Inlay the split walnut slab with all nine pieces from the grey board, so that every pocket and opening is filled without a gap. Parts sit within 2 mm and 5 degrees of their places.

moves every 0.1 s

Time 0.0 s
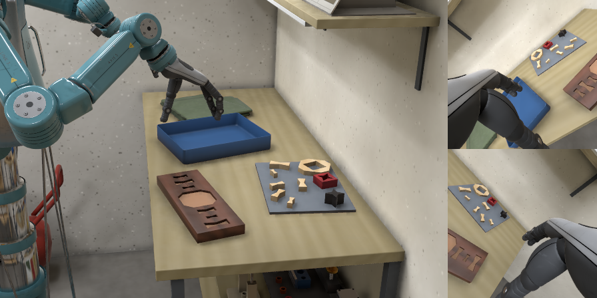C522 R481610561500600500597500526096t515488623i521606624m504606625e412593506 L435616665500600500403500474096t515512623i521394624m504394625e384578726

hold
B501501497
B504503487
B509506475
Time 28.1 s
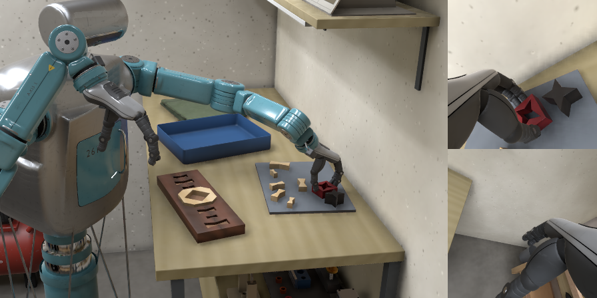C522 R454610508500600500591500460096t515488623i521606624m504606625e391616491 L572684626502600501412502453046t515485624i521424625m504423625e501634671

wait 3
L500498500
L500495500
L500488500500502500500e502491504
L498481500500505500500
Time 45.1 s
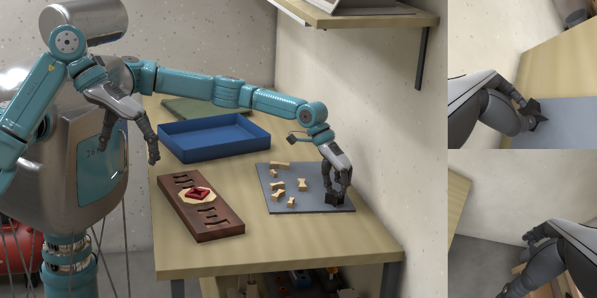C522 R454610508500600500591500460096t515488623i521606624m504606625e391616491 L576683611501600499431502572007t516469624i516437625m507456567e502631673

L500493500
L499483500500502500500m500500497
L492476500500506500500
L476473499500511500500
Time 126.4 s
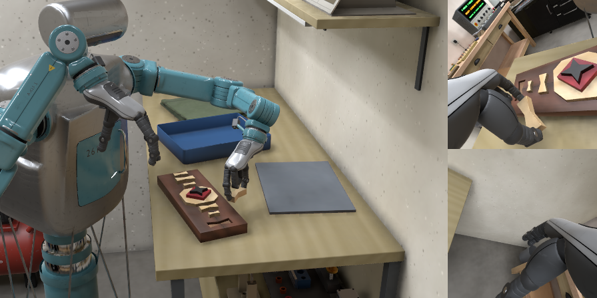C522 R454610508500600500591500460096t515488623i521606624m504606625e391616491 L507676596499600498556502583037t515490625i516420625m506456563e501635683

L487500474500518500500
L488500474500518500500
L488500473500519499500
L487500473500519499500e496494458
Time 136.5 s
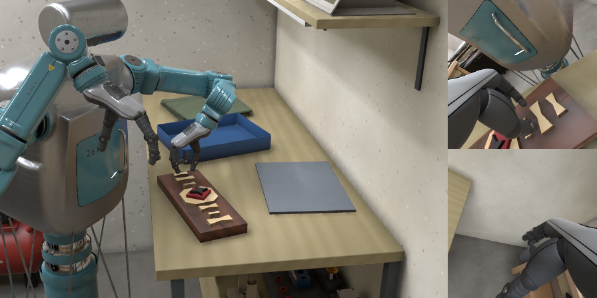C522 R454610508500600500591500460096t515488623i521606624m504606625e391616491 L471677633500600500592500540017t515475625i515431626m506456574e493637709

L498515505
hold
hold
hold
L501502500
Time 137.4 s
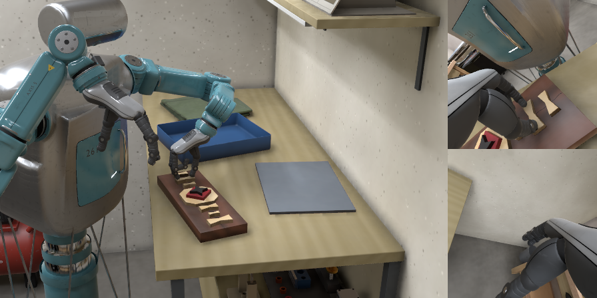C522 R454610508500600500591500460096t515488623i521606624m504606625e391616491 L471681634500600500592500540017t515476624i515432625m506456574e492639710

L501513502
L501516503e499502502
L501518503i500498500
L501519502502500500500
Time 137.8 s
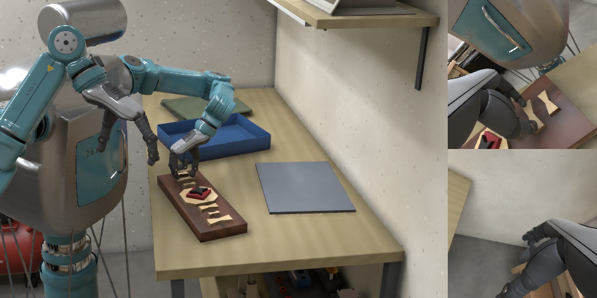C522 R454610508500600500591500460096t515488623i521606624m504606625e391616491 L471681634500600500592500540017t514476624i515432625m506456574e492638711

hold
L501518502
Lt501493499i501505500m500500499
L501518503t502486497i502511498m500500497
L501518504t502482495i503516496
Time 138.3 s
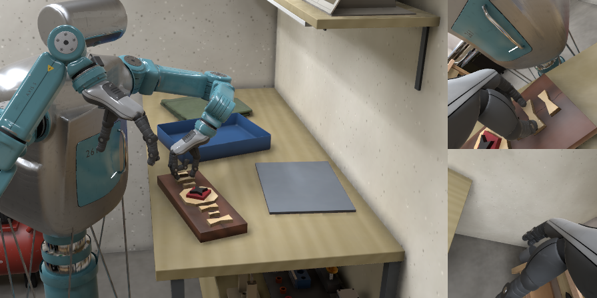C522 R454610508500600500591500460096t515488623i521606624m504606625e391616491 L471681634500600501592499540017t515476624i515432624m506456573e492639710

Lm500500497
Lt501488497m500500497
Lt500498500i501509499m500500497
Lt499516505i499490505m500500502
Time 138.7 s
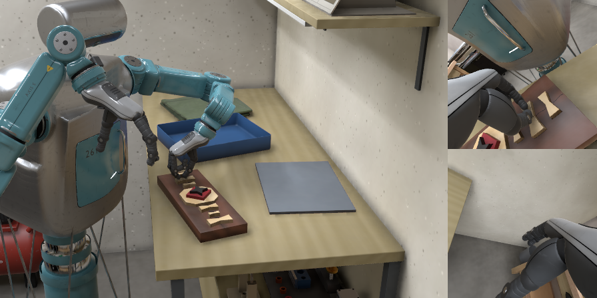C522 R454610508500600500591500460096t515488623i521606624m504606625e391616491 L470682634498600500592501540000t516458619i517441621m506456569e492639710

L505514505t499520505i498486505m500499503
L504509503t499523505i498484505
L500501500t498523504i498483504m500500502
L497492498t499521504i499483504m500500502
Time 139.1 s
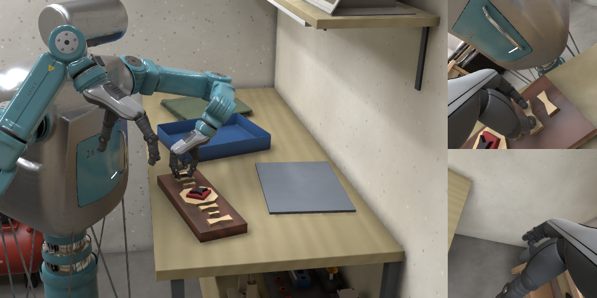C522 R454610508500600500591500460096t515488623i521606624m504606625e392616491 L471681634499600501592500540008t516469623i516438624m507455572e492639710

L497484498t499515502i499485503
L498483499t500497500i500499500m500500501
L499491500t500491499i500507499m500501501
L500498500t500490499i500509498
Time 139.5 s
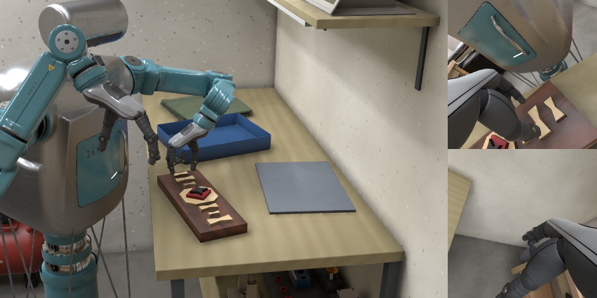C522 R454610508500600500591500460096t515488623i521606624m504606625e392616491 L470676634500600502592499540030t515484625i515423627m507456574e493637709

Lt500494499
hold
L500498500t500502500i500497500
L500490500t500509500i500491500
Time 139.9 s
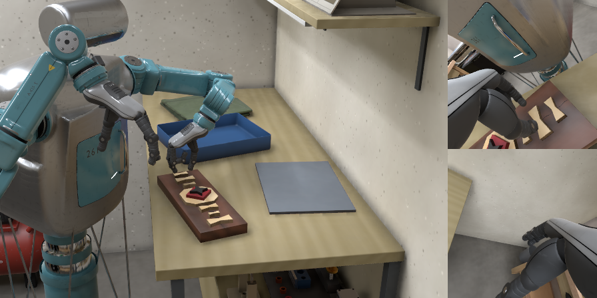C522 R454610508500600500591500460096t515488623i521606624m504606625e392616491 L470675634500600502592499540018t515476624i515429625m507457574e493637709

L500479500t500514500i500486500
L500467500
L500460500
L500466500
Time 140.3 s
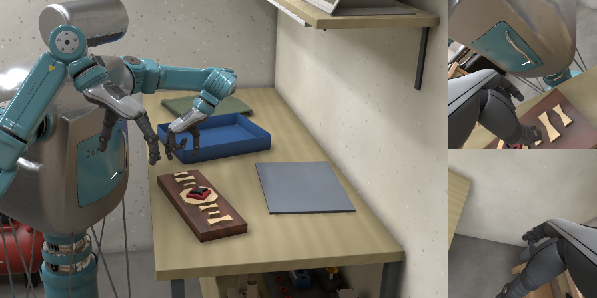C522 R454610508500600500591500460096t515488623i521606624m504606625e392616491 L470665634500600502592499540037t515489624i515417625m507457574e495632707

L500479500e503488497
L500491500
hold
hold
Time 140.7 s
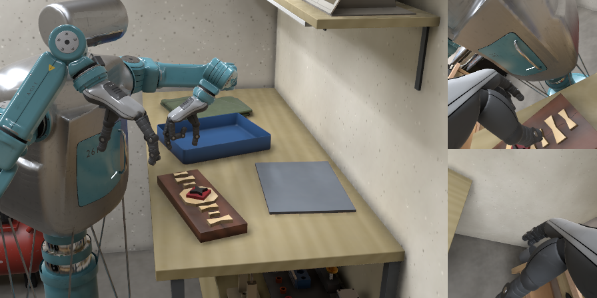C522 R454610508500600500591500460096t515488623i521606624m504606625e391616491 L470657634500600502592499540039t515490624i515416625m507457574e496629707

hold
hold
hold
hold
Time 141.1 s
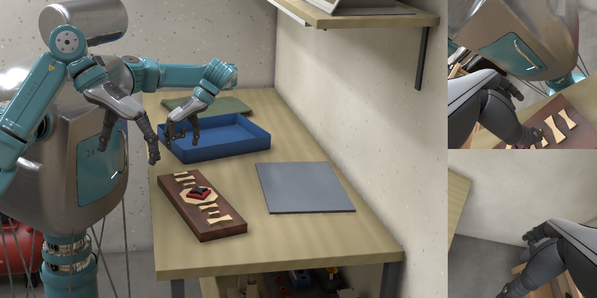C522 R454610508500600500591500460096t515488623i521606624m504606625e391616491 L470657634500600502592499540039t515490624i515416625m507457574e496629707

hold
hold
hold
hold
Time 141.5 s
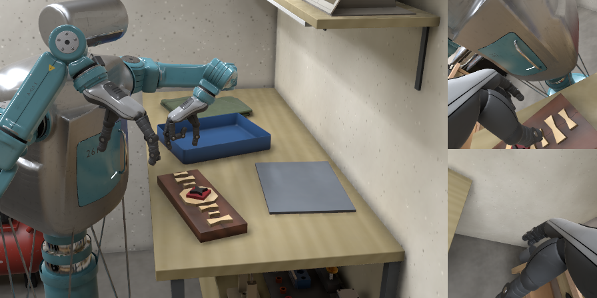C522 R454610508500600500591500460096t515488623i521606624m504606625e391616491 L470657634500600502592499540039t515490624i515416625m507457574e496629707

done
